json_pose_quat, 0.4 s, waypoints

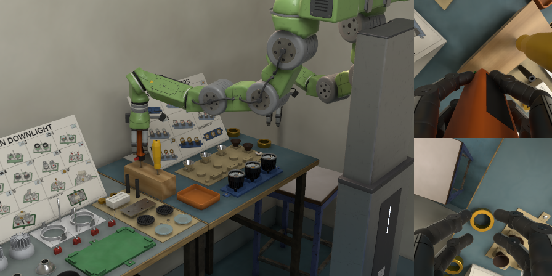R 472 -294 116, 0 0 -100, -50 87 0, 28, tips 18 -22 147, 18 22 146, -18 22 146, -18 -22 146. L 627 292 139, 3 0 -100, -71 70 -2, 17, tips 21 15 144, 18 -19 145, -18 -16 145, -18 17 145. Base. Camera -807 1560 995, 61 -69 -39, -75 -66 0
{"right": {"position": [0.472, -0.294, 0.116], "rotation": [0.001, 0.257, -0.966, 0.000], "gripper": 0.028, "thumb": [0.018, -0.022, 0.147], "index": [0.018, 0.022, 0.146], "middle": [-0.018, 0.022, 0.146], "ring": [-0.018, -0.022, 0.146]}, "left": {"position": [0.627, 0.292, 0.139], "rotation": [0.016, -0.385, 0.923, -0.005], "gripper": 0.017, "thumb": [0.021, 0.015, 0.144], "index": [0.018, -0.019, 0.145], "middle": [-0.018, -0.016, 0.145], "ring": [-0.018, 0.017, 0.145]}, "base": [0.000, 0.000, 0.000]}

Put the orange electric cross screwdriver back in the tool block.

{"right": {"position": [0.472, -0.293, 0.115], "rotation": [0.000, 0.257, -0.966, 0.000], "thumb": [0.018, -0.022, 0.146]}, "left": {"position": [0.626, 0.291, 0.137], "rotation": [0.018, -0.385, 0.923, -0.004], "gripper": 0.003, "thumb": [0.019, -0.014, 0.127], "index": [0.019, 0.025, 0.118], "middle": [-0.019, 0.024, 0.118], "ring": [-0.019, -0.025, 0.118]}}
